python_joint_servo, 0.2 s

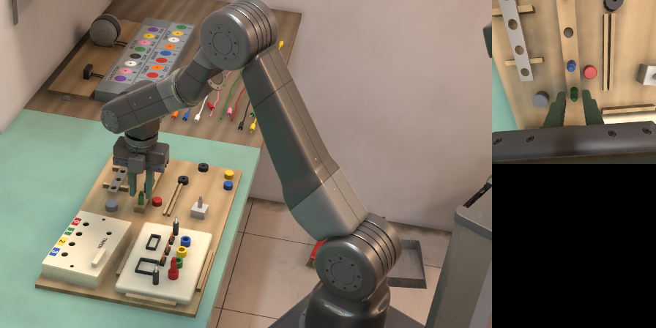R joints -7 47 80 0 53 -113, 603 1 61, 0 0 -100, -86 -50 0, 24. Torso joints 452. Base. Camera -423 990 1107, 50 -66 -56, -76 -64 8
arm.servo_j([-0.122, 0.821, 1.396, -0.002, 0.928, -1.974])
arm.gripper.move(0.024)
torso.move(0.452)
base.move(0.000, 0.000, 0.000)

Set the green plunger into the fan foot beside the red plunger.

arm.servo_j([-0.122, 0.847, 1.405, -0.002, 0.891, -1.975])
